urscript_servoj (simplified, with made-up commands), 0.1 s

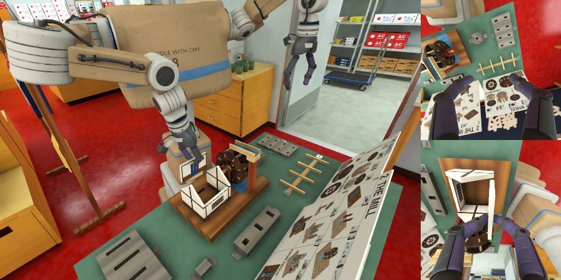R joints 94 19 -108 115 -60 -1 -11, 297 -89 181, -6 22 -97, -96 -27 0, 2, tips 0 -10 145, 0 8 146. L joints 141 44 -124 124 -74 30 73, 320 309 362, 0 0 -100, 0 100 0, 66, tips 0 42 146, 0 -41 146. Torso joints 615. Base. Camera 781 -278 597, -74 39 -55, 49 87 -4
right: servoj([1.6464, 0.3246, -1.8911, 2.0064, -1.0448, -0.0252, -0.1902])
right: rq_move(251)
right: set_thumb([0.000, -0.010, 0.145])
right: set_index([0.000, 0.008, 0.146])
left: servoj([2.4566, 0.7652, -2.1729, 2.1604, -1.2854, 0.5307, 1.2783])
left: rq_move(122)
left: set_thumb([0.000, 0.042, 0.146])
left: set_index([0.000, -0.041, 0.146])
set_torso([0.615])
set_base([0.000, 0.000, 0.0000])

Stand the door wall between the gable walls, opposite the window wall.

right: servoj([1.6384, 0.2956, -1.9014, 1.9896, -1.0556, -0.0354, -0.1791])
right: rq_move(255)
right: set_thumb([0.000, 0.004, 0.139])
right: set_index([0.000, -0.013, 0.135])
left: rq_move(121)
